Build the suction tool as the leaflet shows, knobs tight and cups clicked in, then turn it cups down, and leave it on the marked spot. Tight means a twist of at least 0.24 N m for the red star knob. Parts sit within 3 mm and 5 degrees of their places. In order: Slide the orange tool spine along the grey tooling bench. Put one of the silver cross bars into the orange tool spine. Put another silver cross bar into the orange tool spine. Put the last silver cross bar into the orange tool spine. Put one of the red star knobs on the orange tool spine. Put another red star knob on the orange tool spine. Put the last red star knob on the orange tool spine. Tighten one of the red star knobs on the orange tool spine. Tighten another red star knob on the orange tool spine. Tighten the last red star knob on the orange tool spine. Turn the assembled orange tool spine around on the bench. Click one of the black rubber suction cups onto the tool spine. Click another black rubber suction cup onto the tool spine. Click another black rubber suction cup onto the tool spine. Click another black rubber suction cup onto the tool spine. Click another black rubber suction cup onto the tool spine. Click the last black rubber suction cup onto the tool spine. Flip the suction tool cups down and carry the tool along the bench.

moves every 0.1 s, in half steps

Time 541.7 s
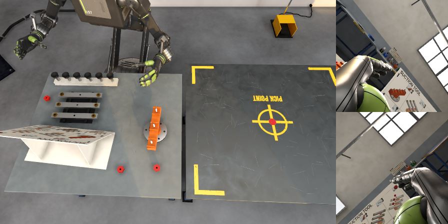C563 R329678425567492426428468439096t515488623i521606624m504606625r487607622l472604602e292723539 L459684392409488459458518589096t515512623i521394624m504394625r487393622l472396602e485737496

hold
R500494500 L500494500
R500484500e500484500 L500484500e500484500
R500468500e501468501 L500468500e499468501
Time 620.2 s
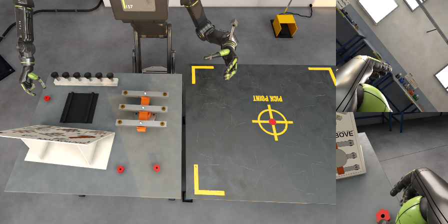C563 R319725395544582462435500424029t515516624i515578625m507543574r490540566l478539559e327639489 L544657379419488443442518579096t515512623i521394624m504394625r487393622l472396602e550709487

hold
hold
R507516496501498501500
R514536491501496501500
R516548490501496499500
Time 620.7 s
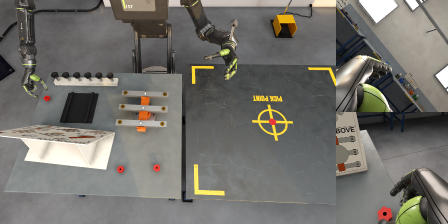C563 R321729394544582464437500423029t515516624i515578625m507543574r490540566l478539559e327642488 L544657379419488443442518579096t515512623i521394624m504394625r487393622l472396602e550709487

R513550493500496500500
R508544497
R503534500
R501516499
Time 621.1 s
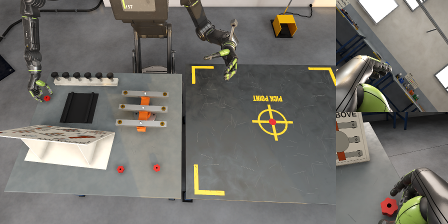C563 R322739393545582464438500422029t515516624i515578625m507543574r490540566l478539559e328650485 L544657379419488443442518579096t515512623i521394624m504394625r487393622l472396602e550709487

hold
hold
hold
Rt500505500i500495500
hold
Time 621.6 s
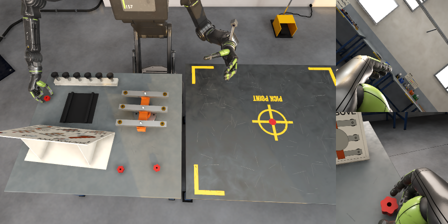C563 R322740393545582464438500422029t515516624i515577625m507543574r490540566l478539559e328651485 L544657379419488443442518579096t515512623i521394624m504394625r487393622l472396602e550709486

Rt500505500i500495500
Rt500504500i500495500
Rt500504500i500495500
Rt500504500i500495500
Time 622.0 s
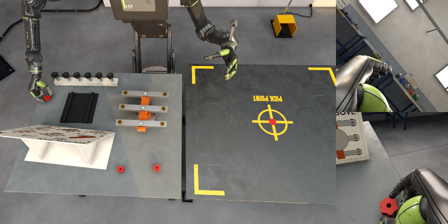C563 R322740393545582464438500422019t515523625i515570625m507543574r490540566l478539559e328651485 L544657379419488443442518579096t515512623i521394624m504394625r487393622l472396602e550709487

Rt500504500i500495500
Rt500504499i500496499
Rt501511497i502489497m500500497r500501498l501500498
Rt502519494i503482494r500500497
Rt502520494i503481494m500500497r500500497l501500497
Ri502481494m500500497r500500497
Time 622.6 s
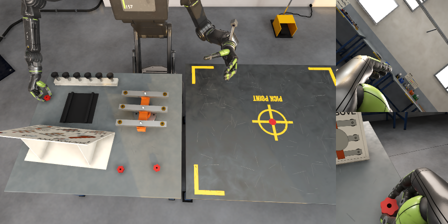C563 R322740393545582464438500422015t515526624i516568625m507543572r490540563l479539557e328651485 L544657379419488443442518579096t515512623i521394624m504394625r487393622l472396602e550709487

Rt501513497i501487497m500500497r500500497l501500498
Rt500508499i501492499m500500497r500500497l500500498
R501496501i501492498m500500497r500500497l500500498
R501492501i501491498m500500497l500500498
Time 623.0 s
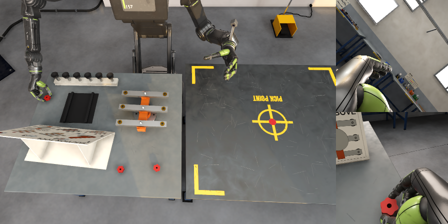C563 R322740393545582464438500422016t515525624i515568625m507543568r490540560l479539554e328651485 L544657379419488443442518579096t515512623i521394624m504394625r487393622l472396602e550709487

R500480500m500500497r500501497l500501498
R501464499
R511448500499498499500t501509498m500501498l500501498
R528434503497494497500
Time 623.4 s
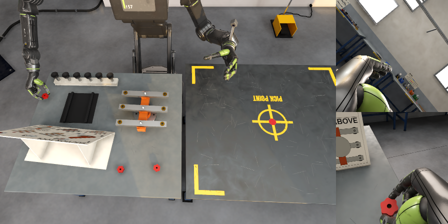C563 R323733393545582464438500421016t515525625i515568625m507544565r490541557l478540552e327645486 L544657379419488443442518579096t515512623i521394624m504394625r487393622l472396602e550709487

R552440504496490496500m500501498r499501499l500501499
R579458502494484492500t501510498i502491498
R598476504493478490500t501513497i502487497r500502499
R605480502490476490500t501511497i502489497l500501500
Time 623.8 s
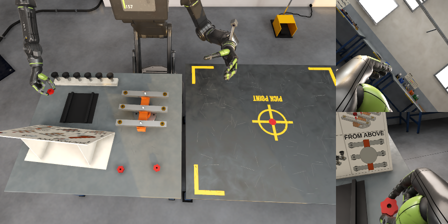C563 R336723393552578466446500416017t515525624i515568625m507545563r490542556l478541551e327639489 L544657379419488443442518579096t515512623i521394624m504394625r487393622l472396602e550709487

R607482502489478489500t501509498i501491498
R607482502489478489500i501492498
R607482502490478490500
R609482504490476490500
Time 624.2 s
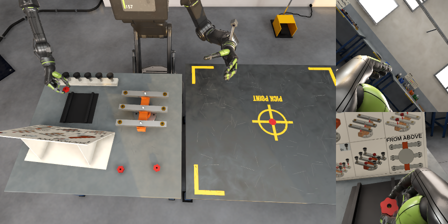C563 R362718394565570470462496408017t515525624i515568625m507545563r490543556l478542551e327640489 L544657379419488443442518579096t515512623i521394624m504394625r487393622l472396602e550709486

R609482501490476490500
R609482501490476490500
R607482500491478492500
R607482500493476493500
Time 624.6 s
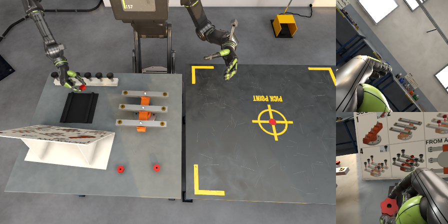C563 R386714394574564477478491403017t515525624i515568625m507545563r490543556l478542551e327645485 L544658379419488443442518579096t515512623i521394624m504394625r487393622l472396602e550709487

R609482498493476496500e507534467 Le500502500
R610482497494476497500e510542465
R610482497496476499500e515550465
R609482495496476501500e518554459
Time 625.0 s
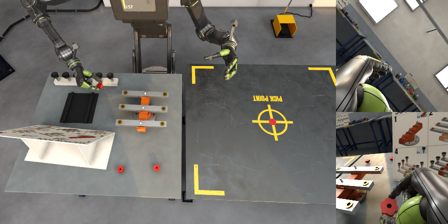C563 R407711394578561487494487401017t515525624i515568625m507545563r490543556l478542551e330655478 L544658379419488443442518579096t515512623i521394624m504394625r487393622l472396602e550709486

R609484492497474506500e525558449
R609482490500474508500
R607482488501474513500t501510498i501490498
R606484487501474518500t501512497i501488497
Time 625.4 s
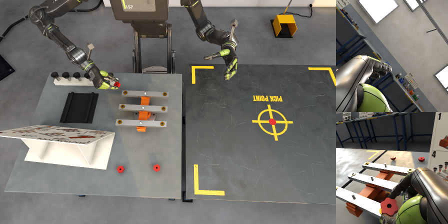C563 R433707392575566504516486402017t515525624i515568625m507545563r490543556l478542551e337667464 L544658379419488443442518579096t515512623i521394624m504394625r487393622l472396602e550709486

R605486485504474521500t501514497i501487497
R602486483504474524500t501516496i502485496
R599490483506474525500t502518495i503483495e579506395
R596496485506476525500t502519494i504481494e583496402
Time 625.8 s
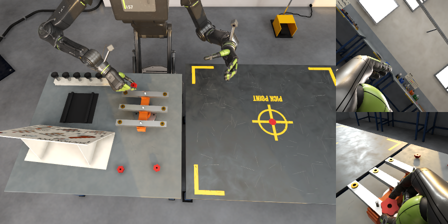C563 R455705389560577520538495408016t515526624i515568625m507545563r490543556l478542551e352672443 L544658379419488443442518579096t515512623i521394624m504394625r487393622l472396602e550709486

R575508490503482520500t502519495i503481494e572496428
R538526496501490510500
R508528500
R497514503t501516496i502483495
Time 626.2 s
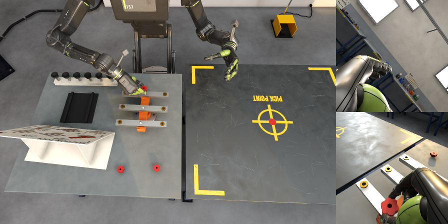C563 R466710388551582527547500411015t515526624i515567625m507545563r490543556l478542551e362673433 L544658379419488443442517579096t515512623i521394624m504394625r487393622l472396602e550709487

Rt501510498i501489498
Rt501508498i501492498
hold
hold
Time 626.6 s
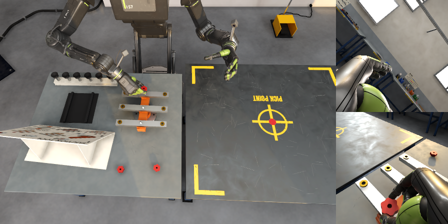C563 R465710388551582527546500411017t515525624i515568625m507545563r490543556l478542551e362673434 L544658379419488443442517579096t515512623i521394624m504394625r487393622l472396602e550709486

hold
R496498504
R494498503
hold
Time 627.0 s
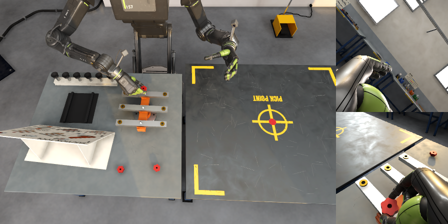C563 R465710388551582526546500411017t515525624i515568625m507545563r490543556l478542551e361673434 L544658379419488443442517579096t515512623i521394624m504394625r487393622l472396602e550709487

hold
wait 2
R501498501
R503500500
R501504499
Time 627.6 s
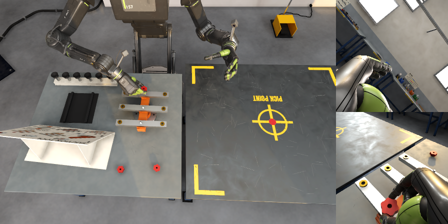C563 R465711387551582526546500411017t515525624i515568625m507545563r490543556l478542551e362673434 L544658379419488443442517579096t515512623i521394624m504394625r487393622l472396602e550709487

R501506499
R501506499
R501506499
R500506500
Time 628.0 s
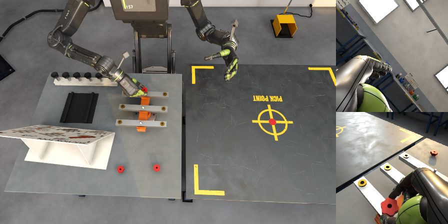C563 R466713387551582527546500411017t515525624i515568625m507545563r490543556l478542551e363674433 L544658379419488443442517579096t515512623i521394624m504394625r487393622l472396602e550709487

R499506501
R499506501
R497506503
R497506503
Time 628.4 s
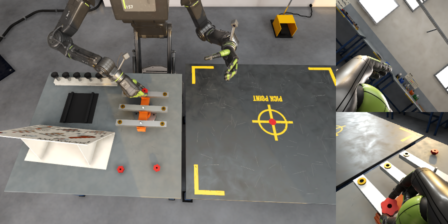C563 R466714387551582527546500411017t515525624i515568625m507545563r490543556l478542551e363675434 L544658379419488443442517579096t515512623i521394624m504394625r487393622l472396602e550709487

R499504501
Rt500508498
hold
hold
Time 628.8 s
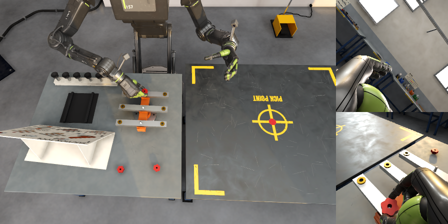C563 R466715387551582526546500411017t515525624i515568625m507545563r490543556l478542551e363675434 L544658379419488443442517579096t515512623i521394624m504394625r487393622l472396602e550709487

hold
Li498500500m500512501r500507501l500501501
Li496500500m500543488r500533498l502518507
Li495500500m501558464r502561474l505549500
Lm502544455r502555453l507562474
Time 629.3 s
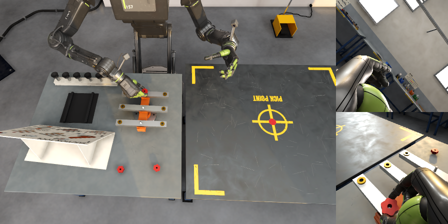C563 R466715387551582526546500411017t515525624i515568625m507545563r490543556l478542551e363675434 L544658379419488443442517579081t515512623i517394624m504437612r486430617l473418609e550709487

Li498500500m502520466r504530452l505543454
Lm501505485r502507473
Lm501502493r500501492l501500480
Lm500500495r500500494
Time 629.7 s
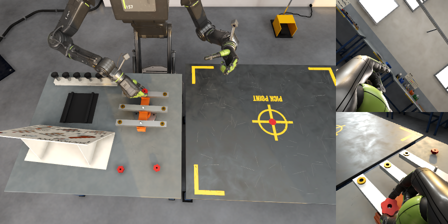C563 R466715387551582526546500411017t515525624i515568625m507545563r490543556l478542551e363675434 L544658379419488443442517579072t515512623i516395624m506457578r490460571l478461563e550709487

Rt500505499i501495499 Ll501500496
Rt500501500i500499500 Lr500500498l500500498
Rt500498500i500502500 Lr500500499
Rt500496500i500504500
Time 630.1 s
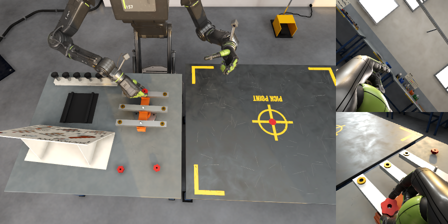C563 R466715387551582526546500411018t515524624i515568625m507545563r490543556l478542551e363675434 L544658379419488443442517579072t515512623i515394624m506456574r490460567l479461560e550709487

Rt500493500i500508500m500499502r500499502l500499501
Rt500493500m500499506r500498504l501498503
Rt500496500m499499508r500499503l501498506
Rm499499507r500499506l500499503
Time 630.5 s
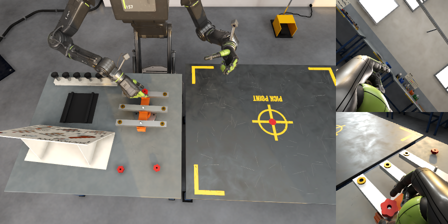C563 R466715387551582526546500411029t515517624i515576625m507543568r490541559l478540554e363675434 L544658379419488443442517579072t515512623i515394624m506456574r490460566l479461559e550709486

Rm500500505l500500502
Rm500500503r500499505l500500502
R499492501m500501502r500500502
R499478501r500500502
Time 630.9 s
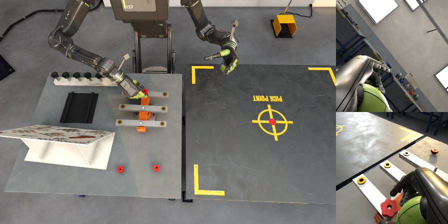C563 R466714387551582526546500411029t515516624i515577625m506543573r490540565l478540557e363675434 L544658379419488443442517579072t515512623i515394624m506456574r490460566l479461559e550709486

R499462501l500500502
R500448503
R499442504
R499448501l501499501
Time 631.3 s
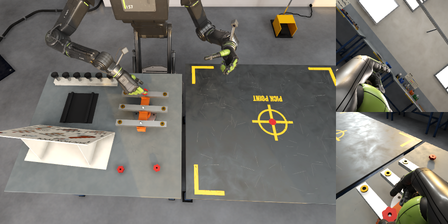C563 R466706387551582526546500411029t515516624i515577625m506544574r490540566l478540559e362671432 L544658379419488443442517579072t515512623i515394624m506456574r490460566l479461559e550709487

R499462501
hold
hold
hold
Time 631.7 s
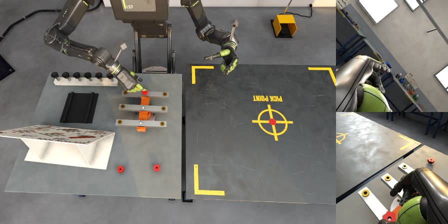C563 R466700387551582526546500411029t515516624i515577625m506544574r490540566l479539560e362669431 L544658379419488443442517579072t515512623i515394624m506456574r490460566l479461559e550709486

hold
hold
B505495500
B513487500
B523477500
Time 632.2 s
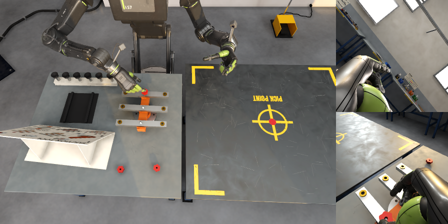C563 R463700384550582526546500411029t515516624i515577625m506544574r490540566l479539560e359669429 L542658376419487443442518579072t515512623i515394624m506456574r490460566l479461559e547709484

B531468500
B538461500
B541458500
R500498500 B542458500
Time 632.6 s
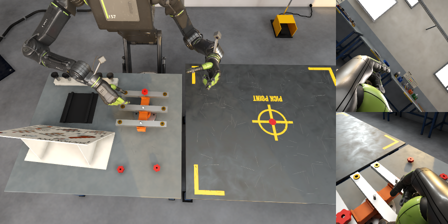C563 R444700367551582527546500411029t515516624i515577625m506544574r490540566l479539560e342669414 L522658359419488443442518580072t515512623i515394624m506456574r490460566l479461559e531709469

B540460500
B535465500
B527472500
B519481500
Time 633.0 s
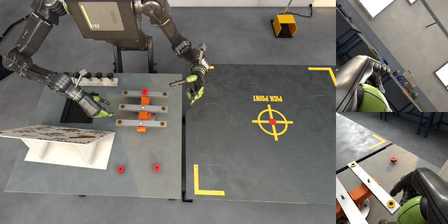C563 R429700353551582527546500411029t515516624i515577625m506544574r490540566l479539560e326669399 L507658345419488443442518579072t515512623i515394624m506456574r490460566l479461559e514709455

B510490500
hold
hold
hold
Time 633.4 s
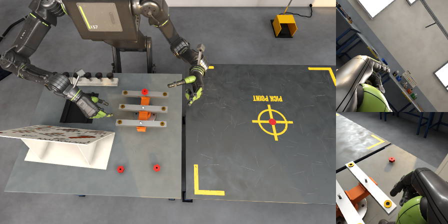C563 R428700353551582526546500411029t515516624i515577625m506544574r490540566l479539560e324669397 L507658345419487443442518579072t515512623i515394624m506456574r490460566l479461559e512709453

hold
hold
hold
hold
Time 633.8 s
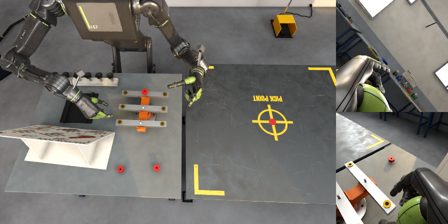C563 R428700352551582527546500411029t515516624i515577625m506544574r490540566l479539560e324669397 L506658344419488443442517579072t515512623i515394624m506456574r490460566l479461559e512709452

hold
hold
L493516487504502493500t500498501i500502501
L487534470511502486500t500494502i500506502
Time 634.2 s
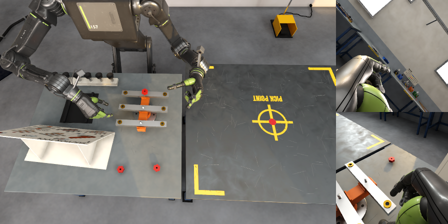C563 R428700353551582526546500411029t515516624i515577625m506544574r490540566l479539560e324669397 L505661342418492444443518580070t515511623i516396624m506456574r490460566l479461559e512709452

L483550458517502477500t500496501i500504501
L479560451520504474500t500490502i500508502m500500499r500500499l500500499
L477566446521504473500t500480503i500519503m500500497r500500497l500500498
L477566446522504472500t500496500i500500499m500501500r500499500l500500501
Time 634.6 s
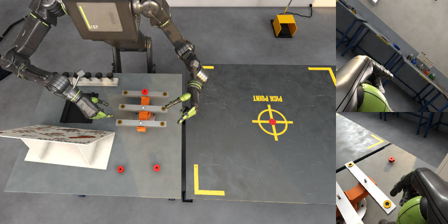C563 R428700352551582526546500411029t515516624i515577625m506544574r490540566l479539560e324669397 L501675331417516447449516584046t515496626i516415628m506456572r490460564l478461558e518706446

L477566446522504472500m500500501r500500501l500500501
L477566446522504472500t499506498i499493497
L476568445521504470500t500501499i500499498
L476566445521504470500t500492499i500502498
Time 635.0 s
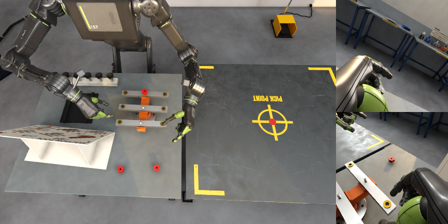C563 R428700352551582526546500411029t515516624i515577625m506544574r490540566l479539560e324669397 L496692319421542454455512589052t515500625i515410626m506456574r490460566l478461559e521702435

L474566446522504472500t500497500i500504499
L476566445522504472500t500492500i500502500
L474566446520504472500i500504500
L474566446520504472500t500490500i500504500
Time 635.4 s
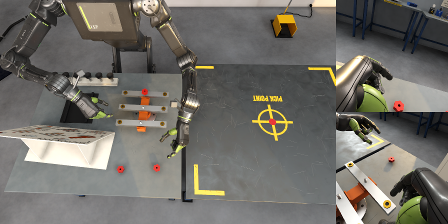C563 R428700352551582526546500411029t515516624i515577625m506544574r490540566l479539560e324669397 L492708307431564465461507592042t515491625i515414626m506456574r490460566l478461559e519699422

L473568445522504472500t500497500
L474564446521502473500t500497500i500504500
L477554455517502474500t500498500i500504500
L483542466513502482500i500504500
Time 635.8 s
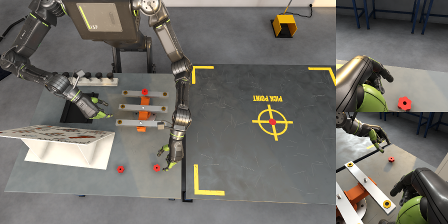C563 R428700352551582527546500411029t515516624i515577625m506544574r490540566l479539560e324669397 L488722297443579477463501593035t515488625i515418626m506456574r490460566l478461559e512695407

L490522482507502490500t500497500i500504500
Li500504500
Lt501487498i501513498m500500498r500499498l501500498
Lt500498500i500501500m500500501r500499500l501500500
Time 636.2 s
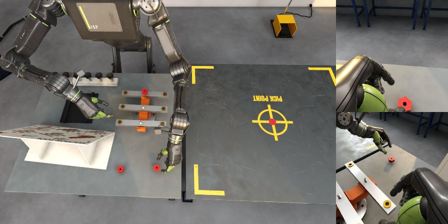C563 R428700352551582526546500411029t515516624i515577625m506544574r490540566l479539560e324669397 L487725294446582480464500593022t515479624i516428625m506456573r490460565l479461559e510693403

Lt500501500m500500501
Lm500500501r500500501l500500501
L497496503
hold
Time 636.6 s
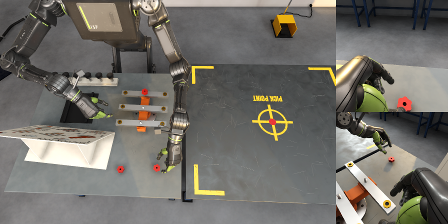C563 R428700352551582527546500411029t515516624i515577625m506544574r490540566l479539560e324669397 L486725294446582479464500593029t515483624i515423626m506456574r490459566l479461559e510693403

hold
hold
L487514501500498500500
L476532499
L473544499
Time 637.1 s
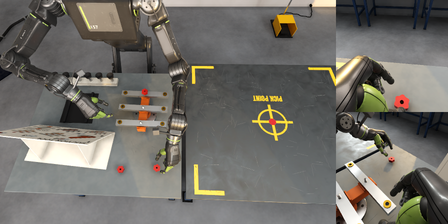C563 R428700352551582526546500411029t515516624i515577625m506544574r490540566l479539560e324669397 L484728294446582479463500593029t515483624i515423626m506456574r490459566l479461559e508695403

L477546500
L487542501
L496532501
L500516500
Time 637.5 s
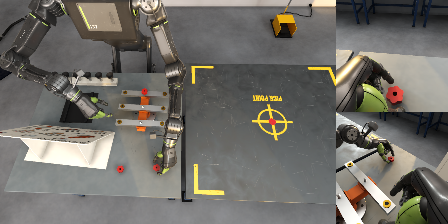C563 R428700352551582527546500411029t515516624i515577625m506544574r490540566l479539560e324669397 L481738294446582479463500593029t515483624i515423626m506456574r490459566l479461559e504696403

hold
L499496501500498500500
hold
hold
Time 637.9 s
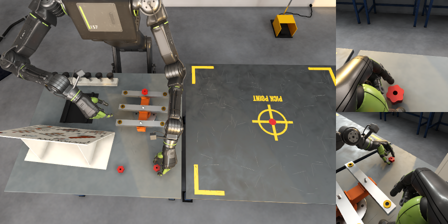C563 R428700352551582527546500411029t515516624i515577625m506544574r490540566l479539560e324669397 L481738294446582479463500593029t515483624i515423626m506456574r490459566l479461559e504696403

Lt500494500i500505500
hold
Li500506500
Lt500496500i500506500
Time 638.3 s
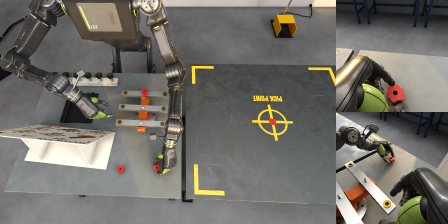C563 R428700352551582527546500411029t515516624i515577625m506544574r490540566l479539560e324669397 L481738294446582479463500593021t515478624i516428626m506456574r490459566l479461559e504696403

Lt500496500i500506500
Lt500496500i500506500
Lt500498500i500505499
Lt501490498i501512497m500500498r500500498l500500498
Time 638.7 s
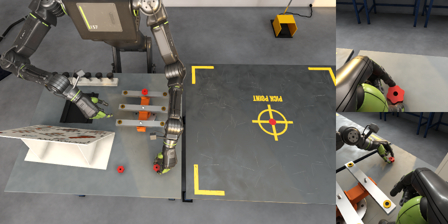C563 R428700352551582527546500411029t515516624i515577625m506544574r490540566l479539560e324669397 L481738294446582479463500593018t515477625i515432626m506456574r490460566l479461559e504696403

Lt501482495i502518494m500500497r500500497
Lt502479494i503519494m500500497l501500497
L500496503t502478494i503520494m500500497r500500497
L500492503m500500497r500500497l501499498
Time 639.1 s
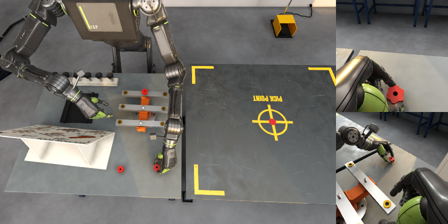C563 R428700352551582527546500411029t515516624i515577625m506544574r490540566l479539560e324669397 L481738294446582479463500593016t515475624i516433626m506456570r490460562l479461556e504696403

L500486503t501479494m500500497l500500498
L499474501i502521493m500500497r500500497l500500498
L499458504
L497438511500504500500m500500497r500499497l500499498
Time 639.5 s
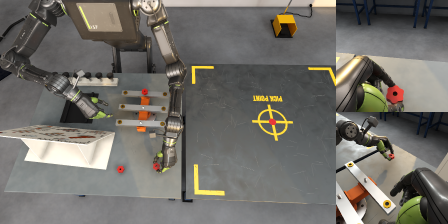C563 R428700352551582527546500411029t515516624i515577625m506544574r490540566l479539560e324669397 L481732294446582479463500593015t515475624i515433625m506456567r490460559l479460554e505696403

L496426524500508500500
L490428547500514500500m500500497r499499498l500499498
L485438569500518500500
L483442582500522500500
